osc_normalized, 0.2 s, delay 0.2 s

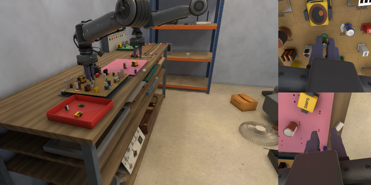R 269 -174 857, 0 0 -100, -89 -46 0, 25. L 362 193 821, 1 0 -100, -9 -100 0, 11. Base. Camera -276 832 1127, 43 -80 -43, -89 -46 -3

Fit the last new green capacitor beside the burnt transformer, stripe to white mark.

[0.000, 0.000, 0.000, 0.000, 0.000, 0.000, 0.46, -0.002, -0.001, -0.022, 0.000, 0.000, 0.000, 0.99, 0.000, 0.000, 0.000]
